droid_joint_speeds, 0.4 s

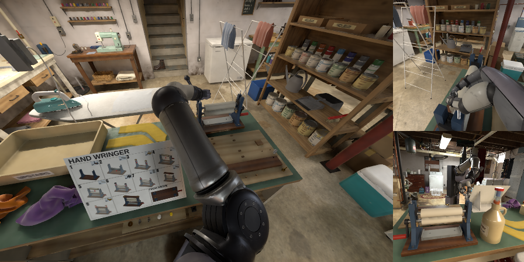R joints 119 17 -54 72 -26 -19 143, 462 -671 267, 54 -51 -67, -69 -72 0, 3, tips 13 28 104, 14 50 105, 5 38 53, -8 36 47. Torso joints 828. Base. Head -56 46. Camera 97 -69 682, 39 -58 -72, -83 -56 0

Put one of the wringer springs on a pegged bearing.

[0.00, 0.00, 0.00, 0.00, -0.01, 0.00, 0.00, 1.00, 0.000, 0.000, 0.000, 0.000, 0.000, 0.000, 0.000, 0.000, 0.000, 0.000, 0.000, 0.000, 0.000, 0.000, 0.000, 0.000, 0.00, 0.00]
